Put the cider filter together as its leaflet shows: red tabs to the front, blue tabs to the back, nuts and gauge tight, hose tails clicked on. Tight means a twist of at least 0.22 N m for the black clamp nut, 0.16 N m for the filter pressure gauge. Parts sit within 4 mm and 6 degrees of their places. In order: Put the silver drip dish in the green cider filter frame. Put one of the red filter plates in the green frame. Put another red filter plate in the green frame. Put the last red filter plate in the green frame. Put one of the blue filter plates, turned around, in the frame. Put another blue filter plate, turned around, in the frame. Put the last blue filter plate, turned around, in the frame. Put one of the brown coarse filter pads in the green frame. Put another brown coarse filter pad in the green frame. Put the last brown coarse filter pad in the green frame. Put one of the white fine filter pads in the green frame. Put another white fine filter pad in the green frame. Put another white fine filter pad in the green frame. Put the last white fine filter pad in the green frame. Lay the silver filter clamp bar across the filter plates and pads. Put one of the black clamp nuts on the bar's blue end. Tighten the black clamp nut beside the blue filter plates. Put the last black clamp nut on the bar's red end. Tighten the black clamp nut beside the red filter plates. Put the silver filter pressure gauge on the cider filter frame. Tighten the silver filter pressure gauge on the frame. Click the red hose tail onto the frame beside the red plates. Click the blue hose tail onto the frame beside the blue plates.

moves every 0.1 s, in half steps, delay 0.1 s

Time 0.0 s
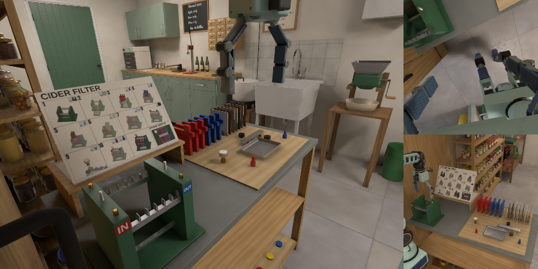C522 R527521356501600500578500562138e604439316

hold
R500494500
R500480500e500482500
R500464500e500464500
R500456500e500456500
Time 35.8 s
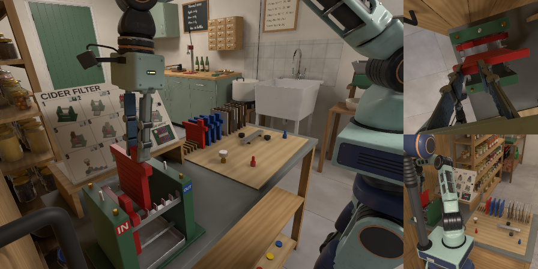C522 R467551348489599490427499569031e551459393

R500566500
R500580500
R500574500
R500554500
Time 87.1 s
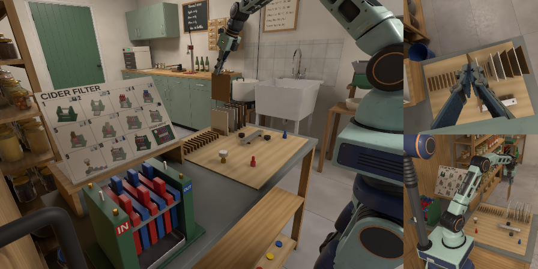C522 R516529530466589531566500575003e585450435

R458472380500500500500
R457480379500500500500
R456484375500500500500
R456486375500500500500
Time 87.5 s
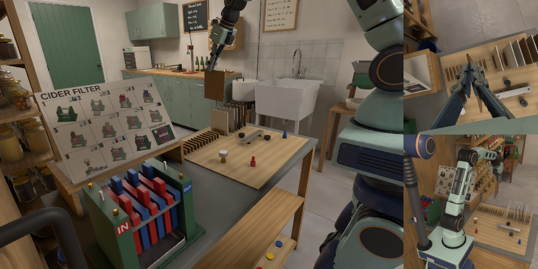C522 R507524503465588532567499575003e587439417

R453486376
R455484377500500500500
R454484374499502502500
R457484377
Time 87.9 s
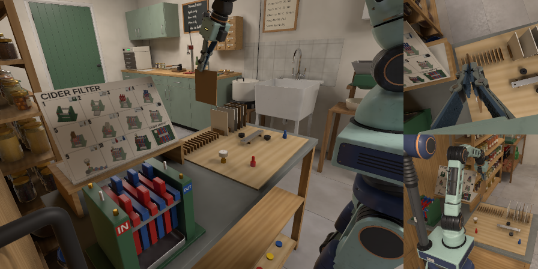C522 R497520476465588533567499574003e590434403

R456486375
R455486377500500500500
R453484376
R456484375499500502500
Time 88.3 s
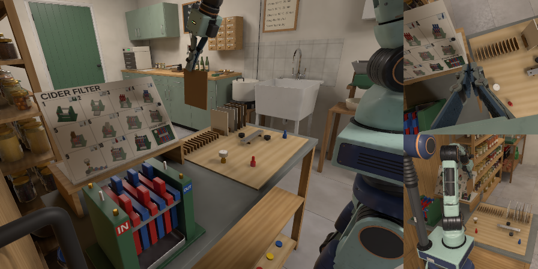C522 R487517449465587534568499574003e591432394

R457484377
R457484377499500502500
R455486377502500501500
R455488379
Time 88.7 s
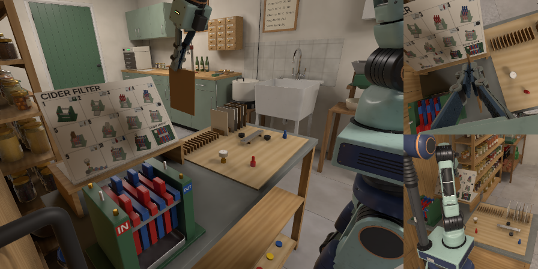C522 R478513422464587535568499573003e588433387

R455486377
R457488377499500502500
R458492382
R456496381501500503500
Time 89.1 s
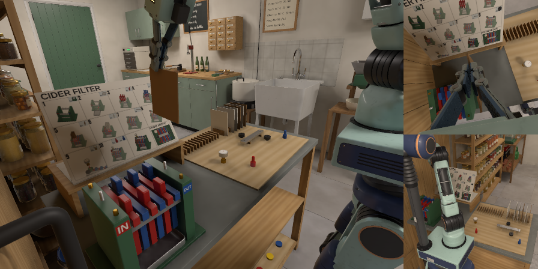C522 R469511396464586535568499573003e580437380

R457504385
R458510388501500503500
R458516394
R459522399
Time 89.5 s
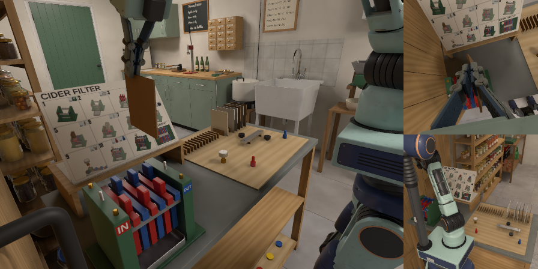C522 R459512372463586537569498573003e569445370

R459530403501500503500
R463534411
R465540420
R469548431
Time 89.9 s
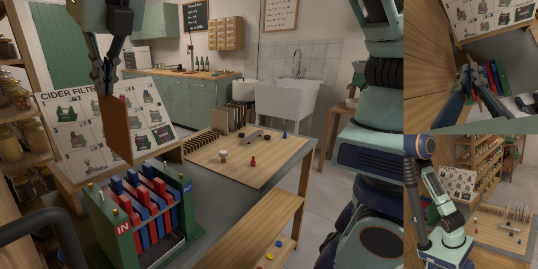C522 R451520351463585538569498572003e558458359

R480552456
R490548478
R497528495
R500510500
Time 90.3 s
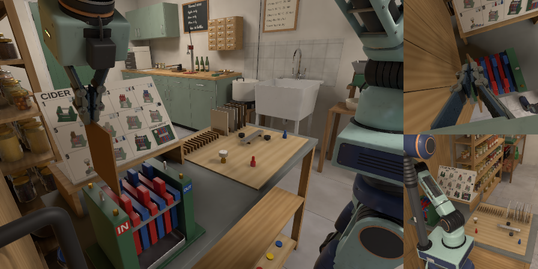C522 R448529345462585538569498572003e555463355

hold
hold
R497502501502502501500
R496504501
R496510501
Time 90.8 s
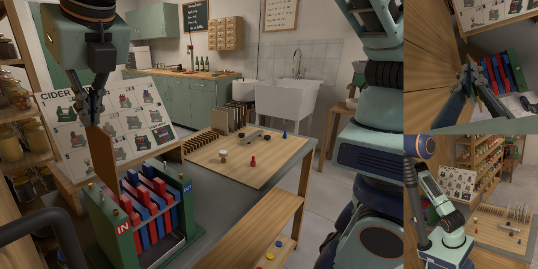C522 R448530345462585538569498572003e554464354

R497512501
R499514502
R502514501
R503512503
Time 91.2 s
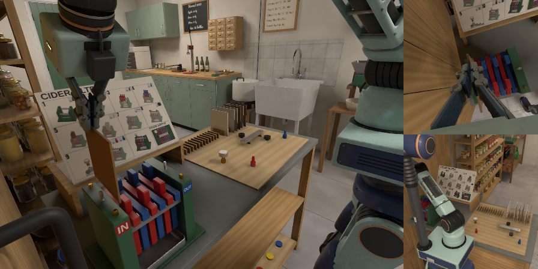C522 R447532346462584538569498572003e554465354

R505506504
R505504504500498500500
R503506503
R501514503
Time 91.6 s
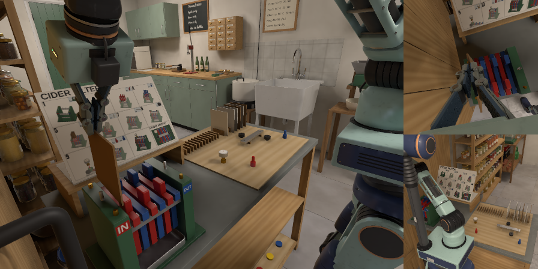C522 R448534346462584538569499573003e555463355

R500520500
R498522499
R499522497
R499522497
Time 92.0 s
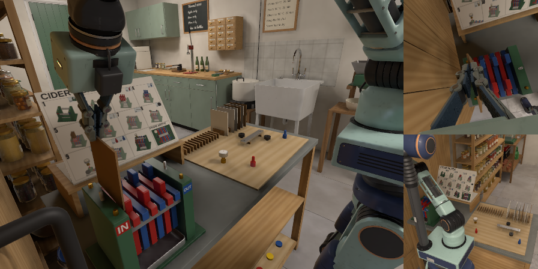C522 R448538346462584538569498572003e554464354

R501522498
R503520497
R504520495
R502520494498502499500
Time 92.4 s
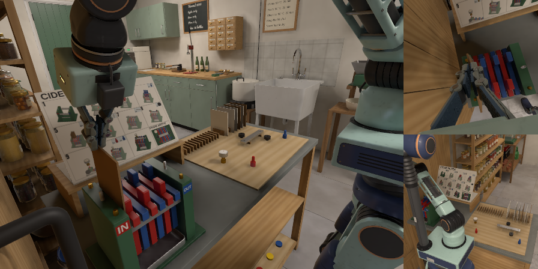C522 R448543346462584538569498572003e554465353

R498522499497502497500
R493524508494500494500
R488526511490500491500
R491516508
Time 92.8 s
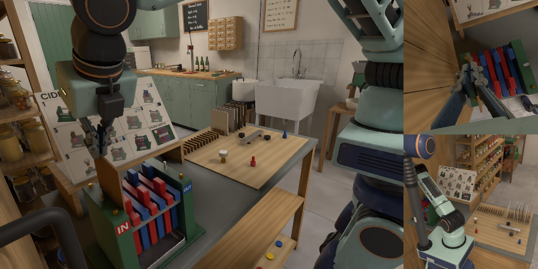C522 R447548346465587536569498572003e550469355

hold
hold
hold
R496514505497500497500
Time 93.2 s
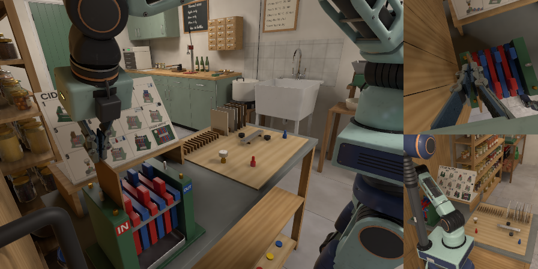C522 R447549347466588534569498572003e550469355

R491532508494500494500
R491554510
R494564506497500497500
R497560503
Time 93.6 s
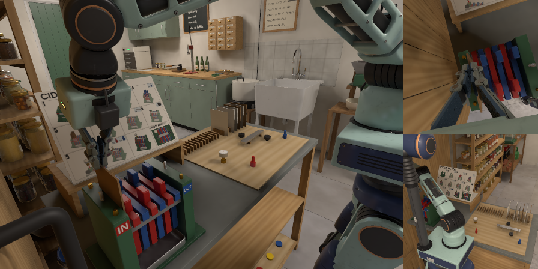C522 R445558348469590532569498572003e546474357

R497548501
R500538500
R500530500
R500516500
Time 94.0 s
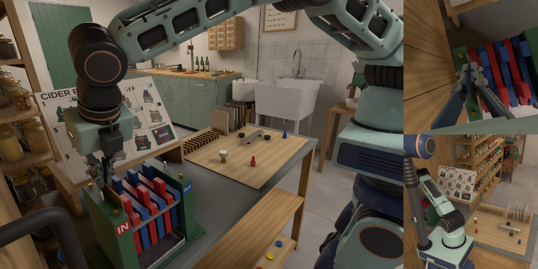C522 R445568349470590531569498572003e544478356

hold
hold
hold
R500500500500500500510
R500500500500500500508
